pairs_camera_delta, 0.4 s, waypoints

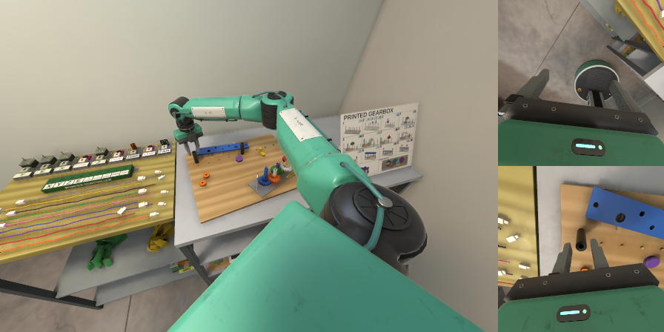R -262 -71 784, 0 72 69, 78 -43 45, 34. L -553 199 245, 0 72 69, 70 -50 52, 110. Base. Head -46 44. Camera 582, 0 -72 -70

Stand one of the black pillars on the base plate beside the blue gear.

R: position x=+0 y=+14 z=+14 rotation rx=+0.1 ry=-0.1 rz=+0.0 | L: position x=+0 y=+0 z=+0 rotation rx=+0.0 ry=+0.0 rz=+0.0 | base forward=+0 left=+0 turn_left=+0.0
